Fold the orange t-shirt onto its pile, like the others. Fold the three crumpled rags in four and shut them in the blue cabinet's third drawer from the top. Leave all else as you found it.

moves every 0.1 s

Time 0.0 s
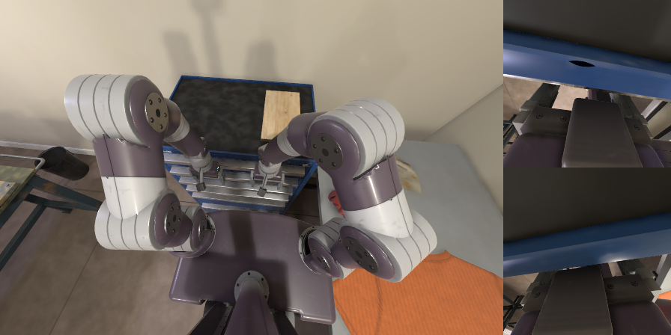C561 R515661319500600500599500488094e534545287 L458662323500600499599500489094e458541294 E506561

R500499499 L500499499
E493499
E473496
R501500500 E445493
E413489
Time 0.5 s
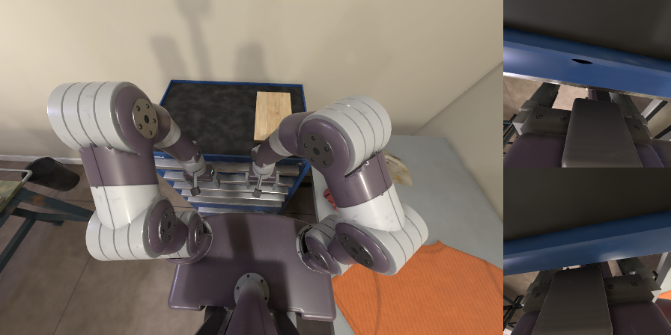C560 R507661320500600500600500497094e529545289 L451662319500600499600500498094e453541290 E501560

L501500500 E384485
E360481
E344479
E336478
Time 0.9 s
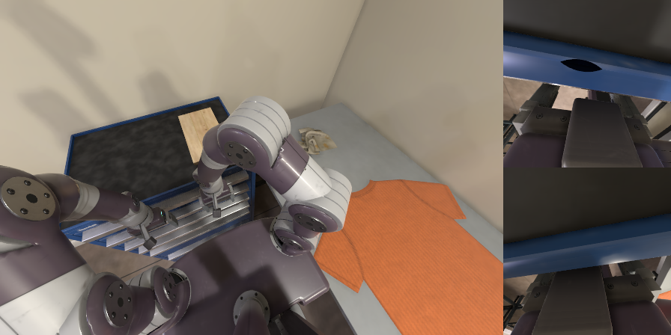C556 R462662310500600500587500549094e497547295 L414663280501600499587500550094e430542256 E470556

E338478
E348480
E367482
E392486
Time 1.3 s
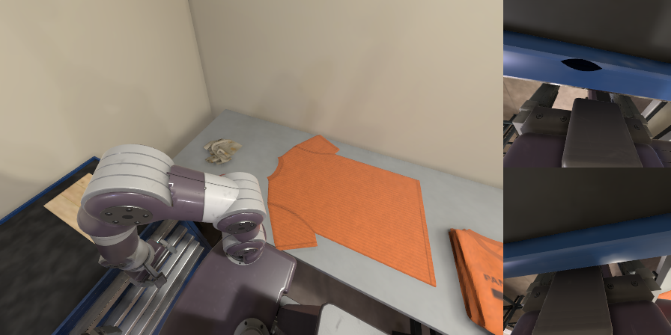C551 R422664268500600500538500592094e459548278 L403665215501600500538500593094e431544207 E432551

E424490
E456494
hold
hold
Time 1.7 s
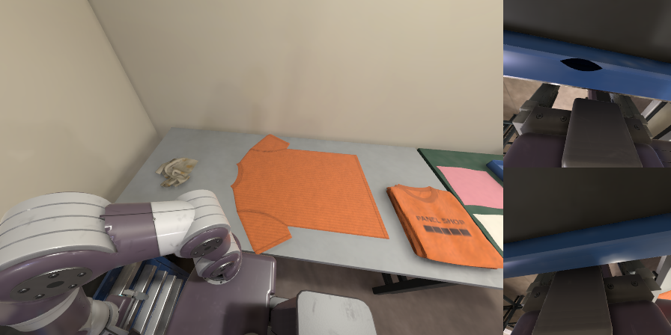C549 R415664246500600500513500599094e448549265 L411666190501600500513500599094e440545189 E417549

hold
hold
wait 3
B499499496
B497497489
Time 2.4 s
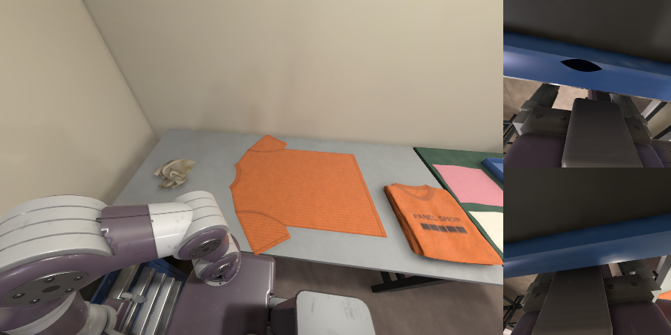C549 R415664246500600500512500599094e448549265 L411666189501600500512500599094e440545189 E417549

B496495482
B494493475
B492491468
B490490462
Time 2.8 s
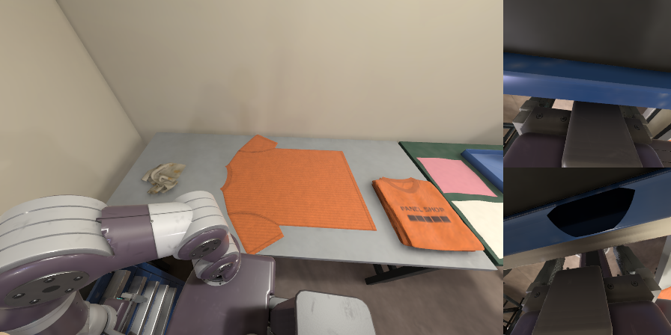C549 R415664246500600500512500599094e448549265 L412666189501600500512500599094e440545189 E417549

B489488456
B488486449
B486485444
B485484440
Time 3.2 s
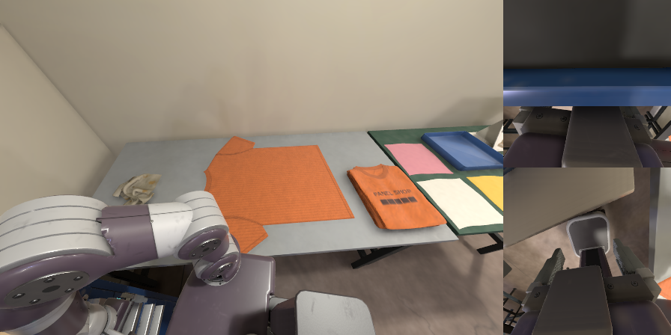C549 R415664246500600500512500599094e448549265 L411666189501600500512500599094e440545188 E417549

B483483434
B482482430
B481481426
B480480422
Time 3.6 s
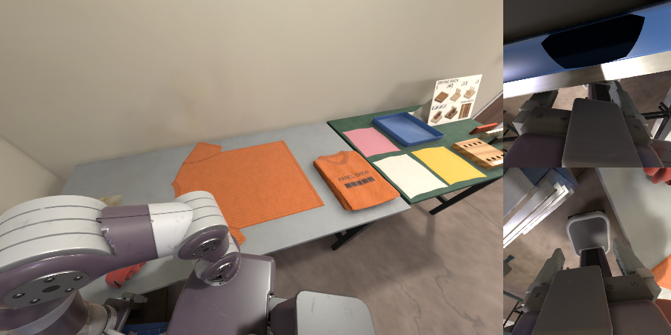C549 R415664246500600500512500599094e448549265 L411666189501600500512500599094e440545189 E417549

B480479420
B479478417
L501499500 B478478415
B478478415
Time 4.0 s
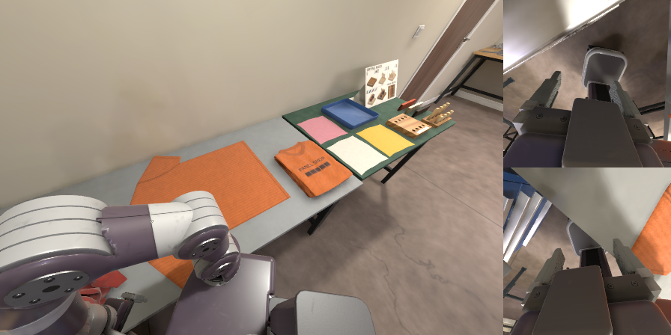C549 R415664246500600500512500599094e451549267 L412666189501600500512500599094e440545191 E417549

B478478414
B477477412
B478478413
B478478415
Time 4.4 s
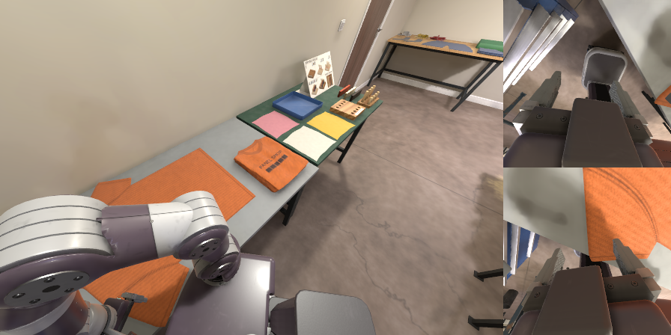C549 R415664246500600500512500599094e448549264 L411666189501600500512500599094e440545188 E417549

B479478417
B479479419
B480480420
B481480424
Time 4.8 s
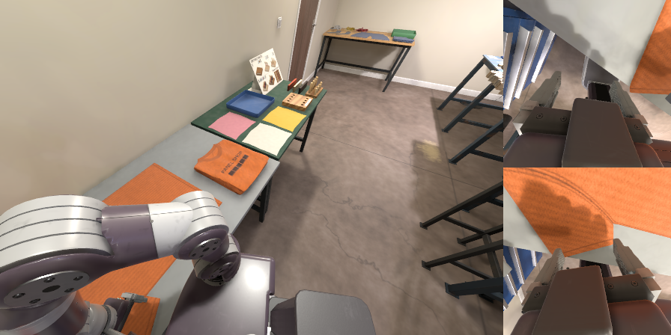C549 R415664246500600500512500599094e448549264 L411666189501600500512500599094e440545188 E417549

B482481429
B483482433
B484484436
B485485443
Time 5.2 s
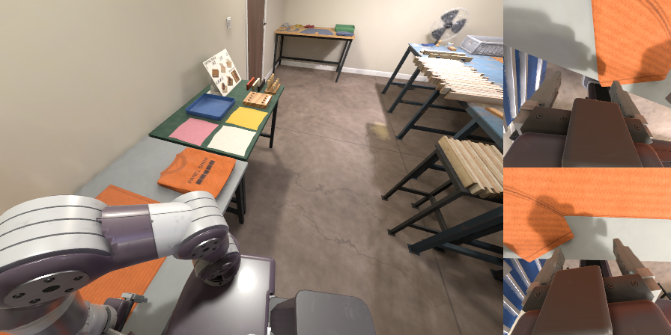C549 R415664246500600500512500599094e450549266 L411666189501600500512500599094e440545190 E417549

B486486448
B488487454
B490489459
B492491465
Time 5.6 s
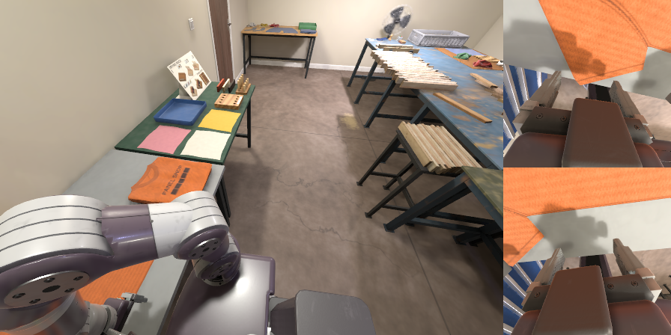C549 R415664246500600500512500599094e448549264 L411666189501600500512500599094e440545188 E417549

B494493472
B495495480
B497496487
B498498493
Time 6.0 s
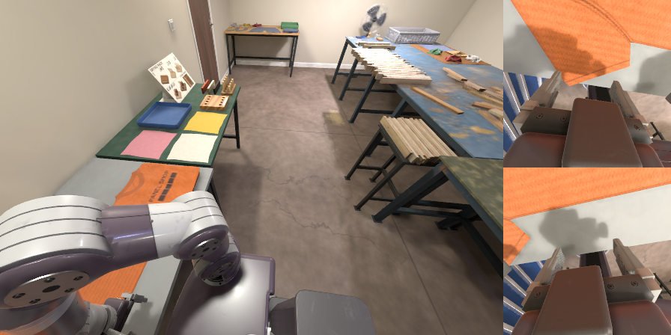C549 R415664246500600500512500599094e448549265 L411666189501600500512500599094e440545188 E417549

hold
hold
hold
E509501
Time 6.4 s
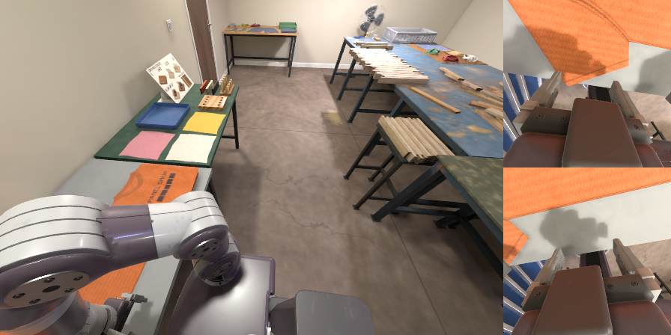C549 R415664246500600500512500599094e448549265 L411666189501600500512500599094e440545188 E417549

E530502
E560504
E592506
E621508
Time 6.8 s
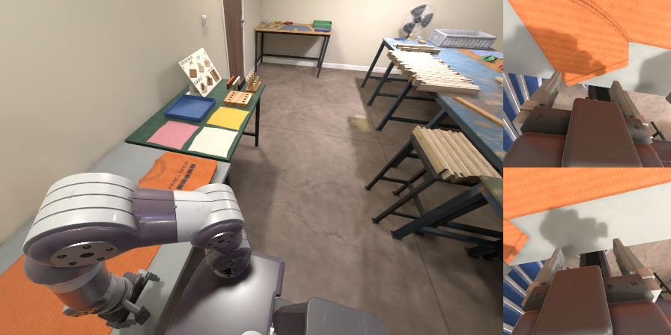C549 R420664263500600500532500595094e456549275 L405665208501600500531500595094e433544201 E428549

E643510
E656511
E660511
E654511
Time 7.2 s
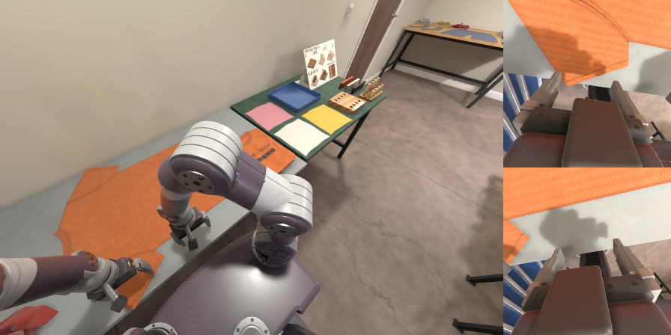C552 R454663305500600500582500558094e490548293 L410665269501600499581500558094e428544248 E464552

E640510
E616508
E585506
E550503
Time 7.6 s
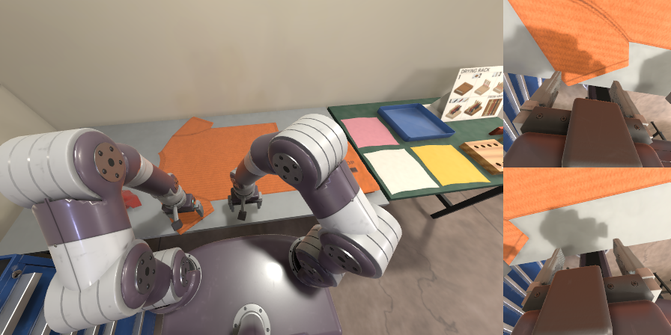C554 R498663319500600500600500508094e523547291 L442664311500600499600500508094e447543283 E495554

hold
hold
hold
hold
hold
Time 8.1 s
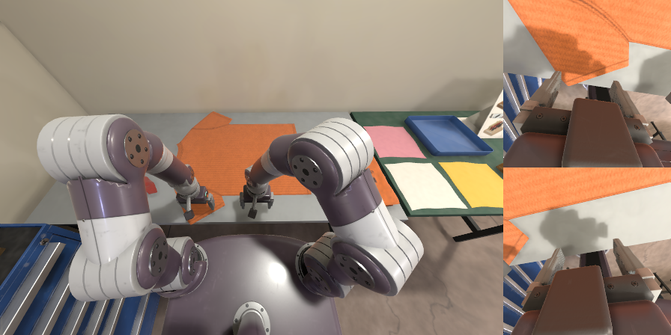C554 R505663319500600500600500500094e528547289 L449664316500600499600500500094e451543287 E500554

hold
R509499503500500500497 L500499499500500500497
R518499507500500500491 L499500499500500500491
R528500512 L499500498
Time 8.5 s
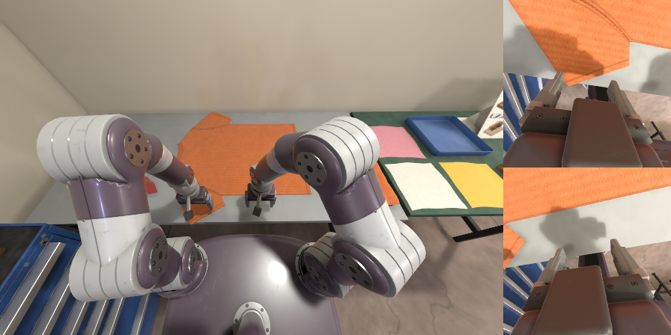C554 R510662321500600500600500500085e530547289 L448664316500600499600500500085e451543287 E500554

R536501515500499500493 L498501498500499500493
R541501517 L497501497
R542500518500499499494 L497502497501500500494
R543501518 L496502496
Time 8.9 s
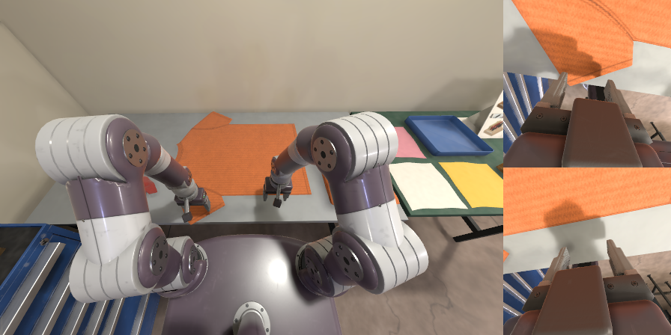C554 R527663329499600499600501501072e537547293 L447665315501600500600499501072e450543287 E500554

R542502518501500499494 L495503496500499501494
R542503517501500499500 L495504496500499501500
R542503517500499499492 L495504496500500500492
R544504517 L494504496500500500500
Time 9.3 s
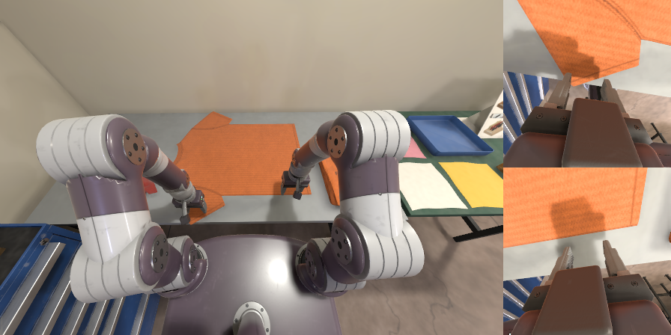C554 R545664336499600499600501502058e545549298 L445667313500600500600500501058e449544288 E500554

R543506517 L494504496
R528504510e511505508 L496503497e496499508
R511501503
hold
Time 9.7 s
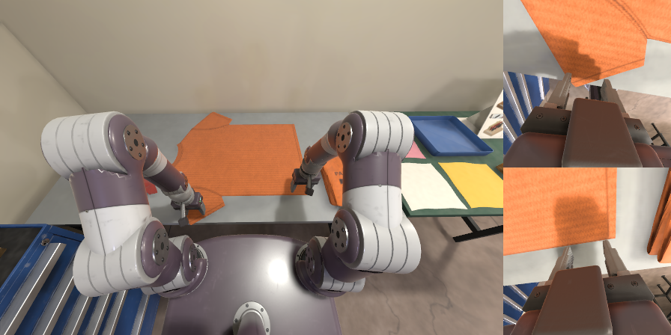C554 R554667340499600499600501502058e551552302 L443669312500600499600500502058e447545291 E500554

R500499500501500499500
L500499499501500500500
hold
R506504501500500500492 L499502499500500500492
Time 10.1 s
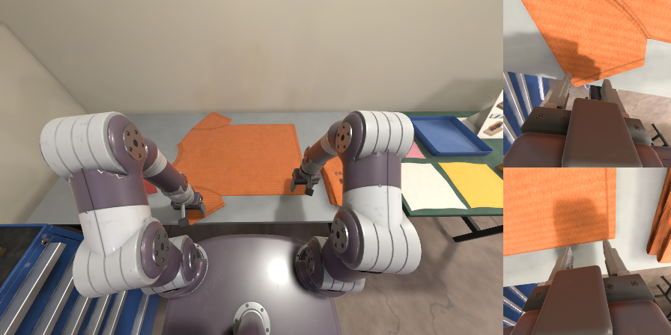C554 R554667340500600500600500502057e551552302 L443669312500600500600500501053e448545290 E500554

R517512506 L497507498
R519519507 L496513497
R511522503 L498518498
R502517500 L499515499
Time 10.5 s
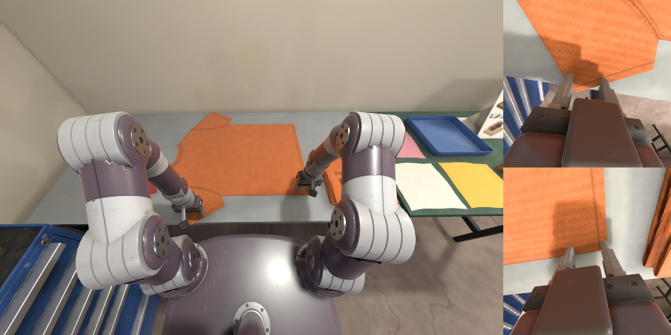C554 R560674342500600499600500502050e555557307 L442674312500600500600500502050e445548295 E500554

L499507499
hold
R500499498 Le497497521
hold
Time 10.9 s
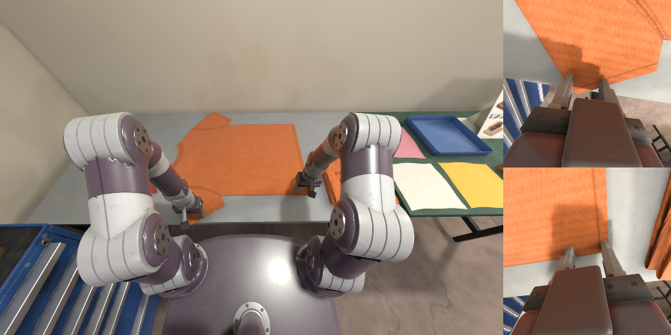C554 R560676342500600500600500502050e555558309 L442676312500600500600500501050e445550297 E500554

hold
hold
R501499499 L501499499
hold
hold
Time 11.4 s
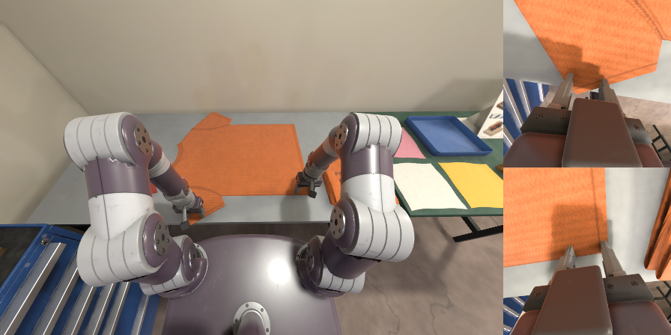C554 R560676342500600500600500502050e555558309 L442676312500600500600500501050e445550297 E500554

R500499499 L500499499
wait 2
R500501499 L500501499
R500503499 L500503499
R500504499 L500504500
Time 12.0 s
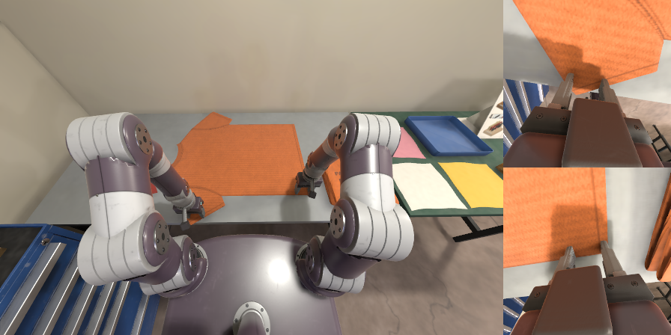C554 R560676342500600500600500502050e555558309 L442677312500600500600500501050e445550298 E500554

R500504499 L500504500
R500506498e500503503 L500504500e501505499
R500507498e501504504 L500504500e501505497
Re501505504
